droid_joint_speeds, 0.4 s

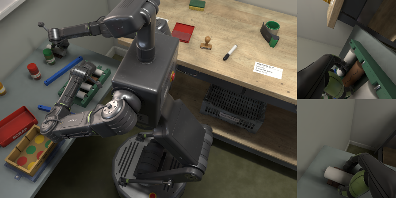R joints 68 20 -74 44 -144 75 -41, 696 -292 37, 49 16 -86, -11 -96 -24, 46, tips 15 16 125, 24 77 126, 6 78 125, -10 40 66, -22 39 59. L joints 59 12 -87 98 42 -46 -13, 415 -149 47, 44 -10 -89, 12 99 -6, 41, tips 15 -19 124, 24 -75 125, 6 -74 125, -10 -40 66, -21 -39 59. Torso joints 412. Base. Camera -201 628 1147, 19 -55 -81, -95 -32 0

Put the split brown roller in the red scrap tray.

[-0.02, -0.05, -0.01, -0.11, 0.00, -0.07, -0.01, 0.52, 0.000, 0.000, 0.000, 0.000, 0.000, 0.000, 0.000, 0.000, 0.000, 0.000, 0.000, 0.000, 0.000, 0.000, 0.000, -0.02, -0.02, -0.03, -0.07, 0.01, 0.03, -0.03, 0.57, 0.000, 0.000, 0.000, 0.000, 0.000, 0.000, 0.000, 0.000, 0.000, 0.000, 0.000, 0.000, 0.000, 0.000, 0.000, 0.000, 0.000, 0.000, 0.000]
